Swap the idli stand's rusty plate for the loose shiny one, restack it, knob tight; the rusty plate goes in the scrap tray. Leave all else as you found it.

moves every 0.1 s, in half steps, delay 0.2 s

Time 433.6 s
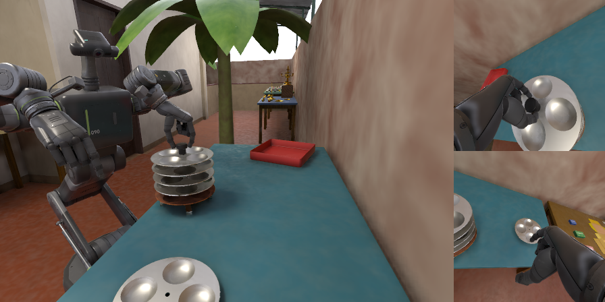C517 R420546379512598517580500440056t515498624i515595625m506544574r490540566l478539559e317515391 L463549435501600500400501507024t514481624i516427626m507456565r491459557l478459552e456504518

L498498504498616501500m500500505r500500502
L500496503498614501500r500500502l501500502e538540564
L500498503498608501500r500500502
L500496503498604501500r500500502l500500502
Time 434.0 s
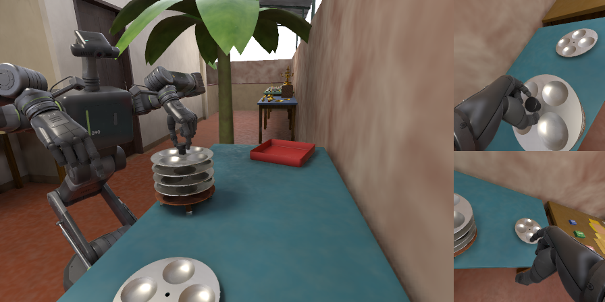C517 R420546379512598517580500440056t515498624i515595625m506544574r490540566l478539559e317516391 L463549436500600500437500578027t515482624i516425626m507456573r490459563l478460556e466510534

L501498502498600501500i499500500r500500502l500500502
L501498502498600501500m499500501
L500500503500602500500
L498498501500604500500
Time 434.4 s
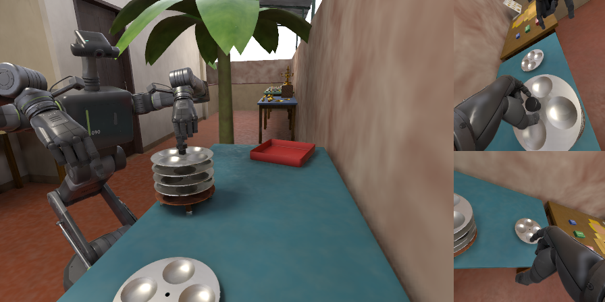C517 R420546379512598517580500440056t515498624i515595625m506544574r490540566l478539559e317516391 L463549436500600500504500600027t515482624i515424626m507456574r490459565l478460559e468519535

L498498501500602500500l501501500
L497498502498592501500t500496500i500505500
L498498504498558501500t500495500i500506500
L501498504499524498500i500506500
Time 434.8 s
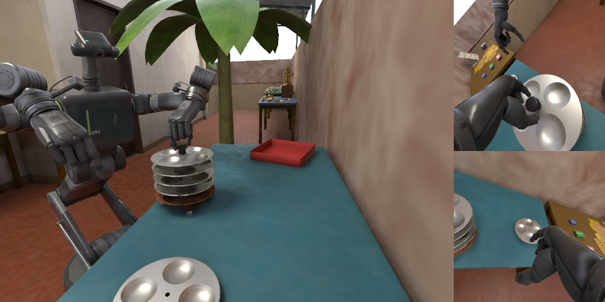C517 R420546379512598517580500440056t515498624i515595625m506544574r490540566l478539559e317516391 L463549435500600501568500573027t515482624i515424626m506456574r490459566l479461559e461522520

Lt500499500i500506500
Lt500497500i500505499m500500499
Lt501490498i502511497m500500497r500500498l500499498
L500498503t501483496i502518495r500500497l500500497
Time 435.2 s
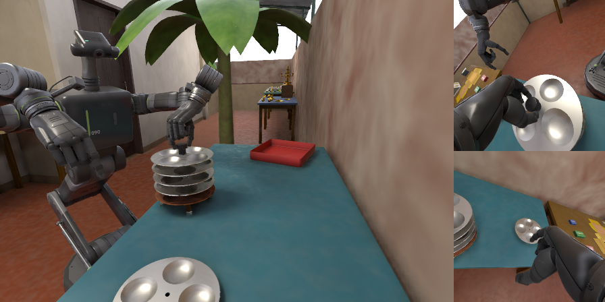C517 R420546379512598517580500440056t515498624i515595625m506544574r490540566l478539559e317516391 L463549436500600500580500560020t515478624i515430626m506456574r490459566l479461559e459522517

Lt501482495i502518494m500500497
L501496504500472500500t501481495i502520494m500500497r500500497l501500497
L501496504500434500500i503520494m500500497r500500497
L501496504500408500500m500500497l501499498e543502585
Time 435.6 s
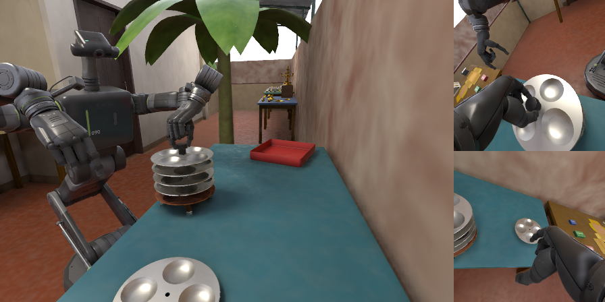C517 R420546379512598517580500440056t515498624i515595625m506544574r490540566l478539559e317516391 L463549435500600500579500561017t515476624i515432625m506456571r490460563l479461557e461522518

L501498504500400500500m500500497r500500497l500500498
L500496503500396500500
L500496503497398500500m500500497r500499497l500500498
L500498503497398500500e501454522
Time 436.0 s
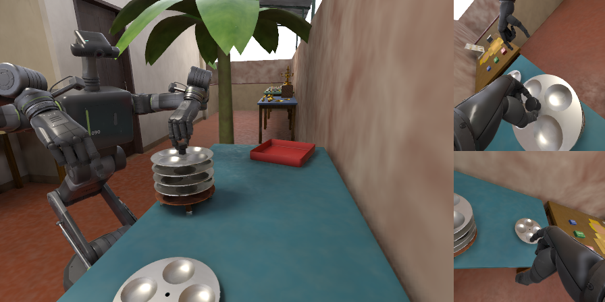C517 R420546379512598517580500440056t515498624i515595625m506544574r490540566l478539559e317516391 L463549436500600501529499596017t514476624i515432625m506456567r490460560l479460554e468521533

L498498504500396500500t503481495m500500497l500499499e492468493
L498498504500390500500m500499498r499499498l500499499
L500498503500386500500
L500498503500384500500
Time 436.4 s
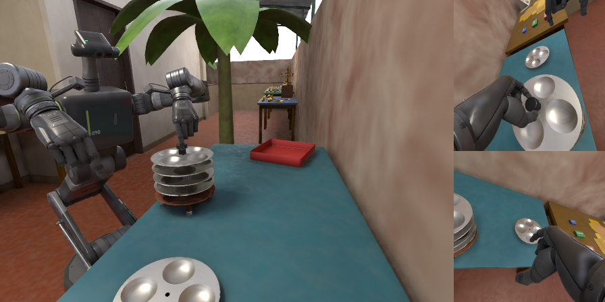C517 R420546379512598517580500440056t515498624i515595625m506544574r490540566l478539559e317516391 L463549436499600500458500591017t514475624i515432625m506456564r490459557l479460552e467514534

L498498501500382500500r500499499l500499499e448460417
L498496501502378499500
L498498504502380499500e427476402
L498498504500378500500e419486401
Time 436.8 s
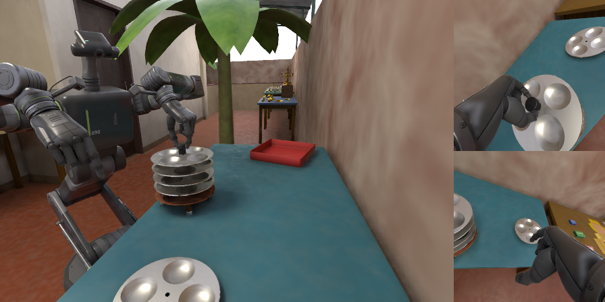C517 R420546379512598517580500440056t515498624i515595625m506544574r490540566l478539559e317516391 L463549436500600499406500533017t514476624i515432625m506455563r490458556l478459551e458507519

L498494504500404500500
L497492502500450500500
L498492504
hold
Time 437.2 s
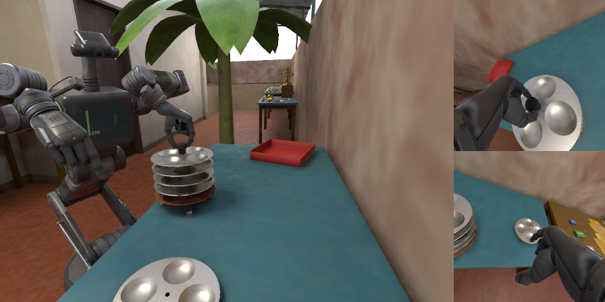C517 R420546379512598517580500440056t515498624i515595625m506544574r490540566l478539559e317516391 L463549436500600499408500461017t515476624i515432625m506455563r490457556l478458551e446505505

hold
hold
hold
L500484503501506502500
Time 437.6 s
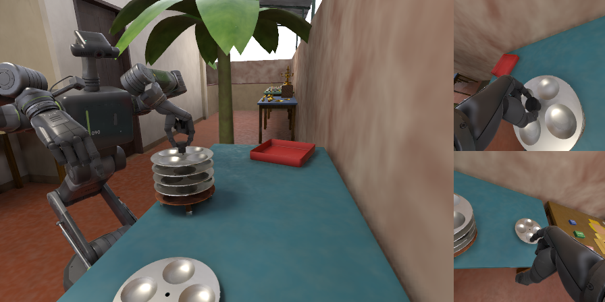C517 R420546379512598516580500440056t515498624i515595625m506544574r490540566l478539559e317516391 L463548436500600499409500459017t515476624i515432625m506455563r490457556l478458551e445505505

L500472503500514500500
L505462506500526500500
L514464512500534500500
L542478526500532500500e535482547
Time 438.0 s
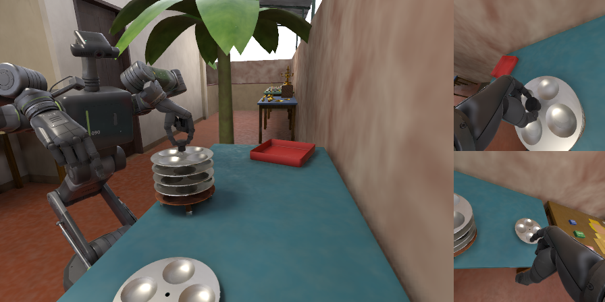C517 R420546379512598517580500440056t515498624i515595625m506544574r490540566l478539559e317516391 L463545436500600500406500465017t515476624i515432625m506455563r490457556l478458551e446503507

L567498537500526500500
L586512548500522500500
L595522554498520501500
L595526554498520501500
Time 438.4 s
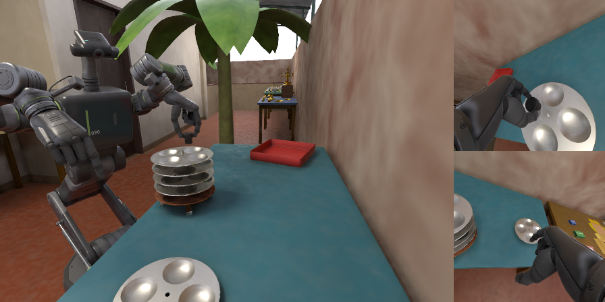C517 R420546379512598517580500440056t515498624i515595625m506544574r490540566l478539559e317516391 L473542441500600500401500486017t515476624i515432625m506455563r490457556l478458551e455501518

L594534552500520500500e542524566
L590544550499520498500e537526563
L587554550499520498500e534532562
L580566547500522500500e530542557
